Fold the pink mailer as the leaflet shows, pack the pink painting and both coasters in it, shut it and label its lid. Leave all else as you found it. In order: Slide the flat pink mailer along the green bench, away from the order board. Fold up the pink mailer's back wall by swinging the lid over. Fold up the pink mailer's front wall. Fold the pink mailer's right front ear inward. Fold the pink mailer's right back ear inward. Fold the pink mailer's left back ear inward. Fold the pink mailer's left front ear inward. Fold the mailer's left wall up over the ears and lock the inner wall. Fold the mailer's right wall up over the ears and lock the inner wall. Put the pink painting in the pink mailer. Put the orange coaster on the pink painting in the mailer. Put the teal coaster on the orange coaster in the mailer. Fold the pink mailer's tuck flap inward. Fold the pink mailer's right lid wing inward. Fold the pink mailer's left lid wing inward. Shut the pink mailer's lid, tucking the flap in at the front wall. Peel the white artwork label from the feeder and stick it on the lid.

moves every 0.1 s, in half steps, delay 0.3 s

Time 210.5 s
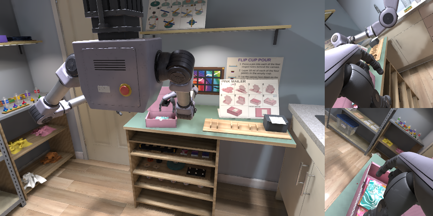C522 R503629567486599495403487522048t515504624i524590626m505544574r489540566l473538559e526602491 L439616529534594497406534501025t515482624i523426626m505456574r489460566l473463560e344594479

R520480497490526527500t500509500i499489500 L537514516495490502500t500498500i499506499m500500499r500500499l500500499
R521480495490526527500t500507500i499495500 L535514515495490502500t500501500i500502500m500501500r500501500l500499500
R522478494490526527500t500501500i500495500 L536514513494490503500t500497500i500501500m500501500r500501500
R522478494490526527500t500502500 L538514514494492503500t500496499i500502499m500499500r500500501
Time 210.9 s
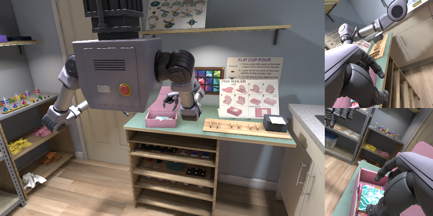C522 R507624567466594492414473542028t515517625i523577626m505544574r489540566l473538559e532603488 L447620532533594495406533492013t515474625i522434626m505456574r489460566l473463560e358606478

R522478494490524527500t500503499i499494499 L538512514495492502500t501491498i500508498m500500498r500499498l500500498
R520478493490524527500t500501500i500499500 L538512514495490502500t500499500i500499500m500499500r500499500l500501500
R520478493489524528500i500501500 L538512514494490503500m500500501
R520480493489524528500t500499500 L538512514494492503500
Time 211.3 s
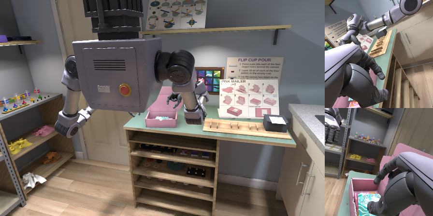C522 R510619565447585494430461560021t515521625i523570626m505544574r489540566l473538559e537606483 L455623535532594493406531485008t515470624i522438625m505456574r489460566l473462560e372614478

R522478494489524528500 L538512514494492503500
R520480493490524527500 L538512514494490503500
R520478493490524527500 L538512514494490503500
R521478491489524528500 L538510514494492503500
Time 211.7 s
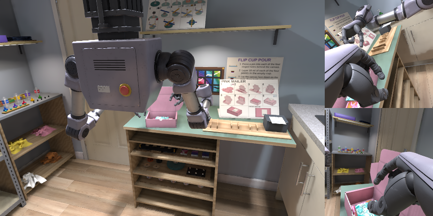C522 R514614564430572498451454574020t515522624i523570626m505544574r489540566l473538559e540609476 L463626538531595490407528477008t515470624i522437625m505456574r489459566l473463559e385619479

R521480491489522528500 L538510514496492503500
R521480491489522528500 L540512515495492504500
R518478492489524528500 L538512514494490503500
R518478492488524530500 L538510514494490503500
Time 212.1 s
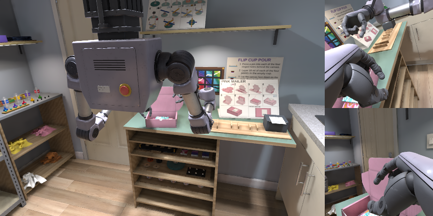C522 R518608563418556507475453584020t515522624i523570626m505544574r489540566l473538559e543612468 L471628540529595488408524470009t515470624i522437625m505456574r489459566l473463559e398621479

R519480490488522530500 L538510514495492504500
R521478491489522528500 L541510513494492503500
R518478492490522527500 L537510511494492503500
R510488494493514517500 L521506507
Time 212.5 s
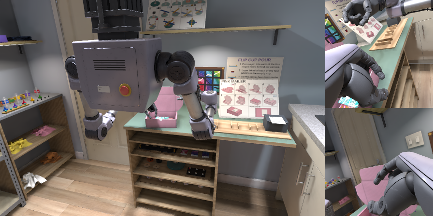C522 R522603561410539517499458591020t515522624i523570626m505544574r489540566l473538559e543615460 L479631543527595485410520463009t515470624i522437625m505456574r489459566l473463559e409622480

hold
hold
hold
hold
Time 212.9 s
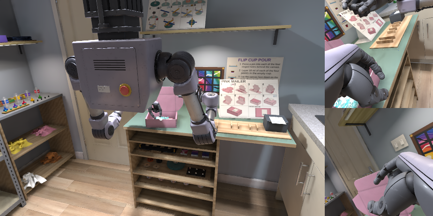C522 R525599560407526527517465592020t515522624i523570626m505544574r489540566l473538559e543616452 L486632545526595483411517458009t515470624i522437625m505456574r489459566l473463559e418621480

hold
L499500502
hold
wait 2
B503499503
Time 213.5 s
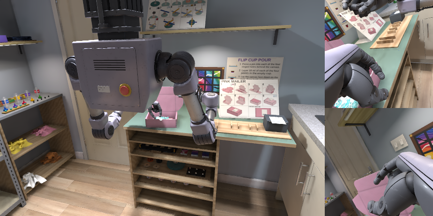C522 R525599560407526527517464592020t515522624i523570626m505544574r489540566l473538559e543617452 L485632545526595483411517458009t515470624i522437625m505456574r489459566l473463559e418621480

B513493512
B528486524
B540480535
B547476541
B550475544
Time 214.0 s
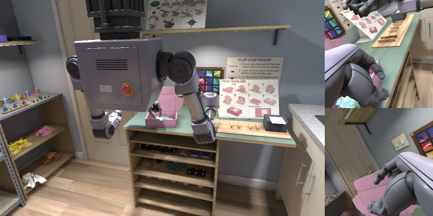C522 R525600564407526525515465592020t515522624i523570626m505544574r489540566l473538559e545617455 L485633548526595484412517456009t515470624i522437625m505456574r489459566l473463559e419621482

B546477539
B538482532
B525488521
L497502496 B510495509
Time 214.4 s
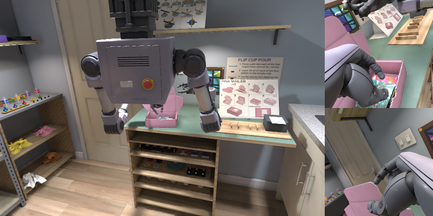C522 R525599589404526513503464593020t515522624i523570626m505544574r489540566l473538559e557617480 L488632568529595487418518446009t515470624i522437625m505456574r489459566l473463559e429621492

hold
hold
hold
hold
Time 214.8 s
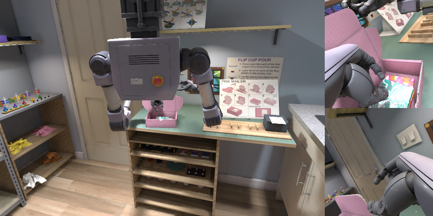C522 R524599600404526508498464593020t515522624i523570626m505544574r489540566l473538559e563616497 L488632577529595489421517442009t515470624i522437625m505456574r489459566l473463559e434621500

hold
R493502496 L501528498
R488502493 L501556498
R485504490 L500566496
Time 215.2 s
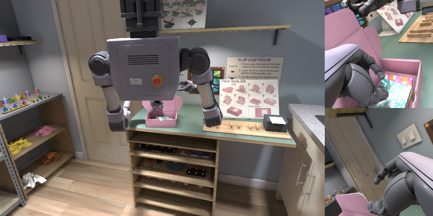C522 R524599599404526508498464593020t515522624i523570626m505544574r489540566l473538559e563616496 L488632577529595489421517442009t515470624i522437625m505456574r489459566l473463559e434621500

R486502492 L501560498
L501548498
L500532500
R500500500 L500524500
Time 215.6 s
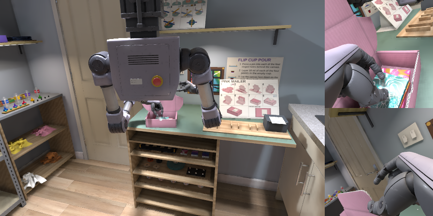C522 R522600597404526508498464593020t515522624i523570626m505544574r489540566l473538559e561617495 L488643576529595489421517442009t515470624i522437625m505456574r489459566l473463559e433622496

L500520500
L498516499
hold
Lt497504501
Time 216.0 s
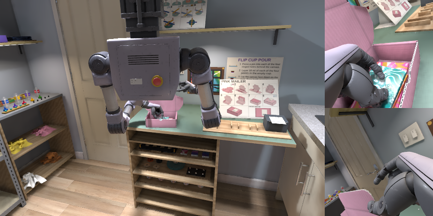C522 R521600597404526508498464593020t515522624i523570626m505544574r489540566l473538559e561618495 L488649576529595489421518442008t516469624i522437625m505456574r489459566l473463559e433622495

hold
Lt496505501
Lt496506502
R501500498
Lt495507502
L502514496
R501500498 Lt495508501
hold
Lt495508501
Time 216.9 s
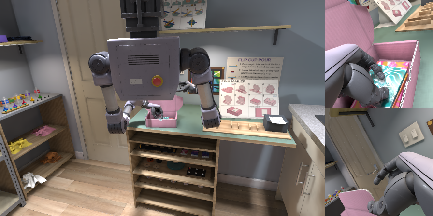C522 R521600597404526508498464593020t515522624i523570626m505544574r489540566l473538559e561618494 L488649576529595489421517442007t516468624i522437625m505456574r489459566l473463559e433622495

R491502500t500503500i500496500 Lt495508502
R477506501t500505500i500495500 Lt494509502
R465510501i500495500
R462510502t500504500i500495500
R471508503t500503500i500495500 Lt494509501
R486504501t500503500i500495500 Lt494510501
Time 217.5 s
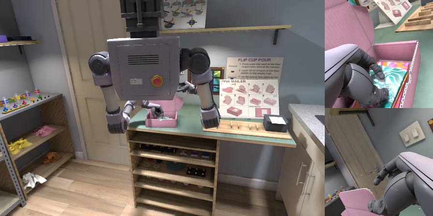C522 R519601597404526508498464593016t515524624i522567626m505544574r489540566l473538559e559618494 L488649576529595489421517442008t516469624i522437625m505456574r489459566l473463559e433622495

Rt500504500i500494500
Rt500504500i500494500 Lt494510502
Rt500504500i500494500 Lt494510502
Rt500504500i500494500
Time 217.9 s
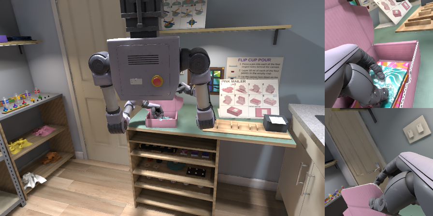C522 R513602598404526508498464593009t515529624i522561626m505544574r489540566l473538559e553619495 L488649576529595489421517442008t516469624i522437625m505456574r489459566l473463559e433622495

Rt500504500i500494499 Lt494511501
Rt500504500
R500500496509500500500t500507498i499492497
R499502490523500499500t501514495i499485493m500500497r500500497l500500497 Lt494511501
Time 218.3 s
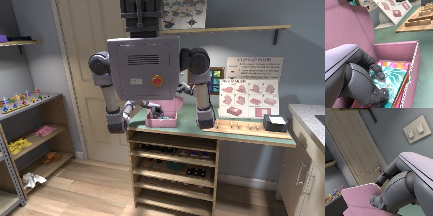C522 R513602598404526508498464593001t515533624i521554626m505544574r489540566l473538559e553619495 L488649576529595489421517442008t515469625i522437625m505456574r489459566l473463559e433622495

R498504487533500498500t502521492i498478489
R499506486537500495500m500500497r500500497 Lt493512501
R499508486537500495500m500500497r500500497l500500498
R499510486539500496500m500500497l500500498
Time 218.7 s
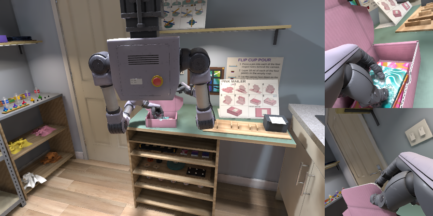C522 R513602597404526510498457590000t515535624i521552626m505544573r489540565l473538559e552620494 L488649576529595489421517442008t515470624i522437625m505456574r489459566l473463559e433622495

R498512487539500496500i498478489m500500497r500500497l500500498
R499514490539500496500
R498518492539500496500t498518493m500500497r500501497l500501498
R498522495537500495500
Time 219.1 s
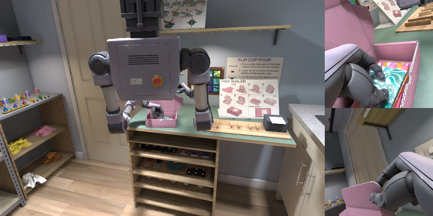C522 R513603594405525518497434575000t518536624i521552626m505544569r489540561l473538555e549620492 L488649576529595489421517442009t515470624i522437625m505456574r489459566l473463559e433622495

R498528495537500495500t496515494m500500497r500501498l500501498 Lt493511502
R497532496538500493500
R497534496536504492500t498515493i498472487m500501498r500501499l500501498
R498530495533510490500
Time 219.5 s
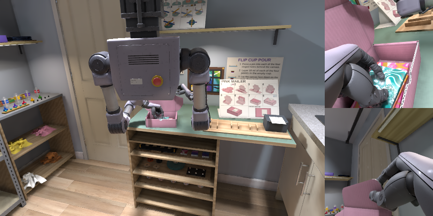C522 R513604593405520524496416554000t520539623i521556627m505544566r488541558l473539553e546620494 L488649576529595489421517441009t515471624i522437625m505456574r489459566l473463559e433622495

R498528495529518488500t503517493i498477490r500501499l500501499 Lt493512501
R499530493526524489500
R498532492525526491500t505519492i498480490
R498534492525528491500 Lt493513501
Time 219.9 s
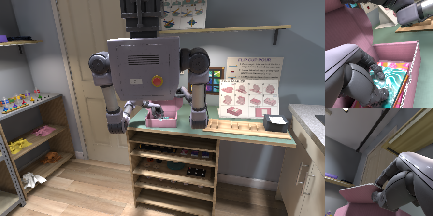C522 R512608593407517533494405531000t515539623i521552626m505545563r488542556l472540551e544620496 L488649576529595489421517441008t515470625i522437625m505456574r489459566l473463559e433622495

R498526495519522494500
R499516497t508519492i499482491
R501510498502504496500
hold
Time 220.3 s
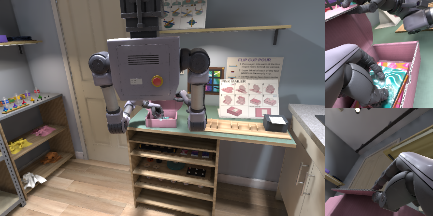C522 R512614592416514552492401513000t513539623i521550625m505545563r488543556l472540551e541621491 L488649576529595489421517441009t515470625i522437625m505456574r489459566l473463559e433622495

hold
R502498501488494500500t504509497i499490496
R501490503478488502500t500499500i500499500
R503484504475486504500i500501500
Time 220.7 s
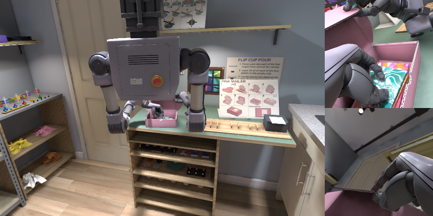C522 R512615592419512557491401508000t513540623i521551626m505545563r488543556l472540551e540621490 L488649576529595489421517441009t515470625i522437625m505456574r489459566l473463559e433622495

R504482502477484505500 Lt494513500
R506482501477484505500t501500500i500501500
R512480500477484504500t500499500i500500499
R525480496477486505500t500495500i500503499m500500501r500500501
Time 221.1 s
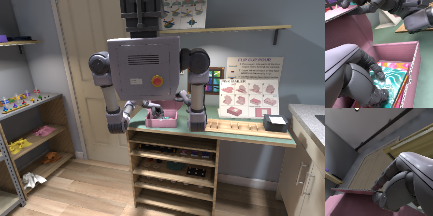C522 R512613592414517549492402519000t513538623i521552626m505545563r488543556l472540551e541621491 L488649576529595489421517441009t515470625i522437625m505456574r489459566l473463559e433622495

R541480492476488507500t501490501i501510499m500499505r500498505l500499504 Lt494513502
R552482488472488510500t501487501i501514499m500500506r500497506l501497505
R557482488472490510500t501487501i501513500m500500506r500498507l501498506 Lt494512502
R538490493481494506500i501507500m500500506r500499505l500499505
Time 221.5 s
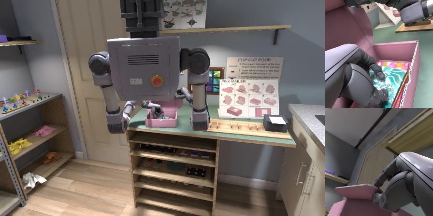C522 R515609592409520535492406534000t513537623i521555626m505545563r488543556l472540551e546621493 L488649576529595489421517441009t515471623i522437625m505456574r489459566l473463559e433622495

R513496498t501497500m500499505r500500504 Lt494511502
R498500499l500500502 Lt495511502
Lt495511502
hold
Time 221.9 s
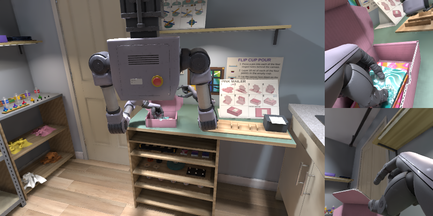C522 R525606590405521525494414550020t514522624i523570625m505544571r489540564l473538557e556619491 L488649576529595489421518442010t515471624i522437625m505456574r489459566l473463559e433622495

Lt495511502
hold
R498502499
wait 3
R507506499485502506500i500501500
R514512499471506512500t500505499i500496499
